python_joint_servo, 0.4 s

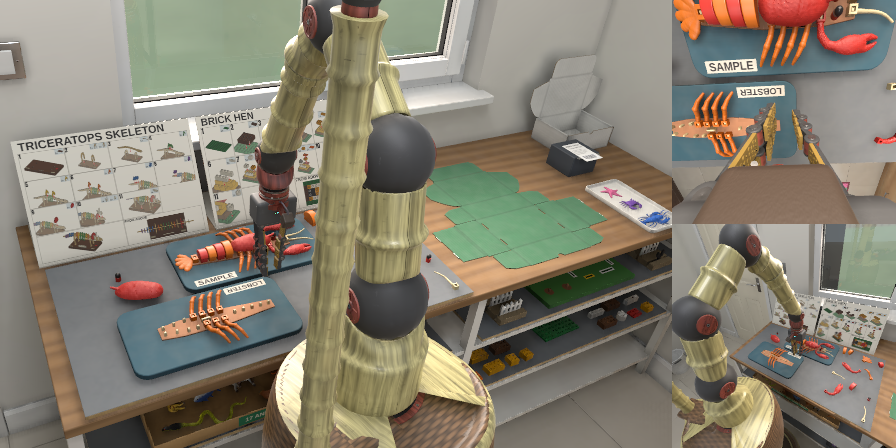R joints 18 10 36 106 2 29 -5, 475 -143 105, 1 1 -100, -26 -96 -1, 26. Torso joints 208. Base. Camera -407 604 1000, 56 -61 -56, -69 -72 9
arm.servo_j([0.322, 0.172, 0.624, 1.842, 0.030, 0.498, -0.080])
arm.gripper.move(0.026)
torso.move(0.208)
base.move(0.000, 0.000, 0.000)

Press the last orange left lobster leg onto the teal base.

arm.servo_j([0.535, 0.255, 0.592, 1.733, 0.000, 0.558, -0.303])
